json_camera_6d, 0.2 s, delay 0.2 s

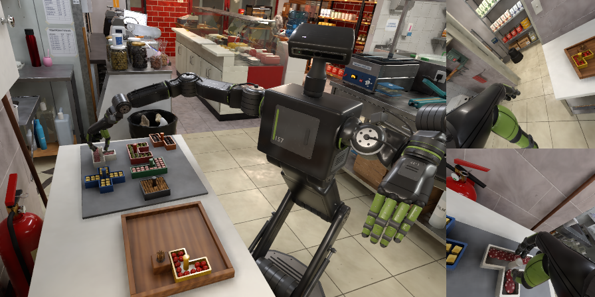R -525 -3 1257, -7 88 47, -99 -2 -11, 29, tips 15 24 124, 24 69 125, 7 69 125, -10 40 66, -22 39 60. L 316 143 591, -7 88 47, 70 -29 65, 96, tips 15 12 123, 21 -106 124, 4 -106 125, -13 -107 122, -28 -104 102. Base. Camera 684, 7 -88 -46
{"right": {"position": [-0.525, -0.003, 1.257], "rotation": [0.091, 0.473, -0.876, -0.993, -0.019, -0.113], "gripper": 0.029, "thumb": [0.015, 0.024, 0.124], "index": [0.024, 0.069, 0.125], "middle": [0.007, 0.069, 0.125], "ring": [-0.010, 0.040, 0.066], "little": [-0.022, 0.039, 0.060]}, "left": {"position": [0.316, 0.143, 0.591], "rotation": [-0.708, -0.371, 0.601, 0.703, -0.289, 0.650], "gripper": 0.096, "thumb": [0.015, 0.012, 0.123], "index": [0.021, -0.106, 0.124], "middle": [0.004, -0.106, 0.125], "ring": [-0.013, -0.107, 0.122], "little": [-0.028, -0.104, 0.102]}, "base": [0.000, 0.000, 0.000]}

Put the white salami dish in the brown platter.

{"right": {"position": [-0.525, 0.003, 1.260], "rotation": [0.090, 0.472, -0.877, -0.993, -0.020, -0.113], "gripper": 0.027, "thumb": [0.015, 0.027, 0.124], "index": [0.024, 0.066, 0.125], "middle": [0.007, 0.067, 0.125], "ring": [-0.010, 0.040, 0.066], "little": [-0.021, 0.039, 0.060]}, "left": {"position": [0.316, 0.143, 0.591], "rotation": [-0.708, -0.371, 0.601, 0.703, -0.289, 0.650], "gripper": 0.096, "thumb": [0.015, 0.012, 0.123], "index": [0.021, -0.106, 0.124], "middle": [0.004, -0.106, 0.125], "ring": [-0.013, -0.107, 0.122], "little": [-0.028, -0.104, 0.102]}, "base": [0.000, 0.000, 0.000]}
